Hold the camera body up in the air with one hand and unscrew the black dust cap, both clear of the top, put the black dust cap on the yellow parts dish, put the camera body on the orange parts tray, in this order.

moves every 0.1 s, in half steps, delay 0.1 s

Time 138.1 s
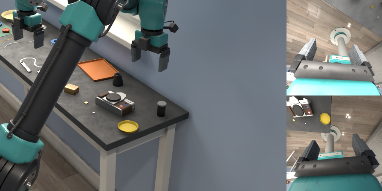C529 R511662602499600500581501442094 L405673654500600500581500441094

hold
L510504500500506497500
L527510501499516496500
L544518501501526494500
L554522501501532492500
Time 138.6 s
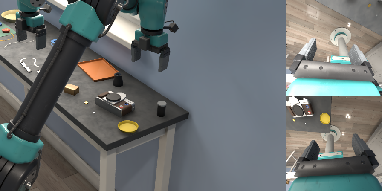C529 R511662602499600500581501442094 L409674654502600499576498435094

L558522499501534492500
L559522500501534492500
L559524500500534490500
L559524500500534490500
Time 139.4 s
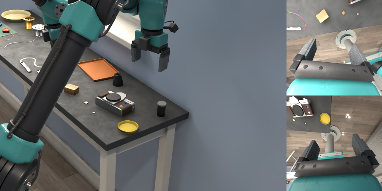C529 R511662602499600500581501442094 L435684654515599496531492405094

L560522499501534492500
L559524500500534490500
L559526500500534490500
L558524499502534489500
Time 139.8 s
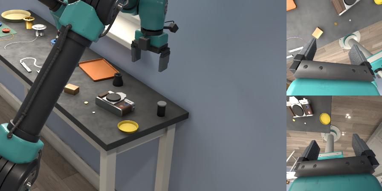C529 R511662602499600500581501442094 L447690654521598492505491401094

L558524499503536491500
L555524498501534492500
L557526497500534490500
L553526499500536490500
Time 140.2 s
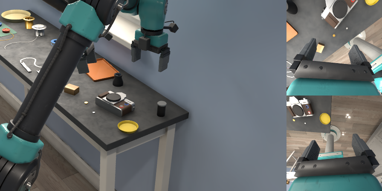C529 R511662602499600500581501442094 L460695653525596487478493403094

L553530499501536492500
L553532499501534492500
L549534500500534490500
L543540499500534490500
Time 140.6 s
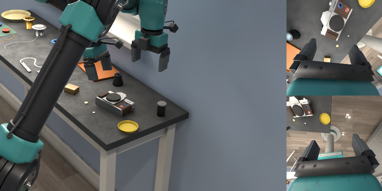C529 R511662602499600500581501442094 L472702653527594481452496412094

L530548498501530492500
L513556498501524492500
L503544500501516494500
L500520500
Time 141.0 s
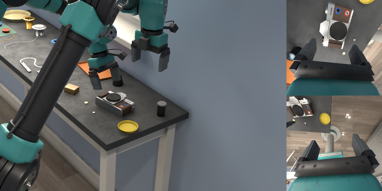C529 R511662602499600500581501442094 L477713653528593475435500424094

hold
L498500501500500500500
hold
L500500500
